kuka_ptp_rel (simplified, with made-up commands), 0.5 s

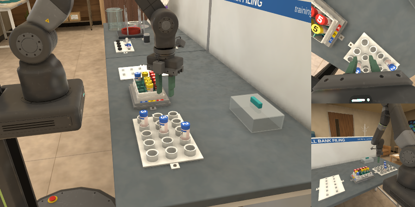R joints 2 39 106 1 35 -49, 454 -80 125, 0 1 -100, 71 -70 0, 35. Torso joints 525. Base. Camera 288 -889 502, 14 88 -46, 98 -18 -3

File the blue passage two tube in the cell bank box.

PTP_REL {A1 14.32, A2 5.15, A3 -10.66, A4 0.09, A5 5.51, A6 -14.39}
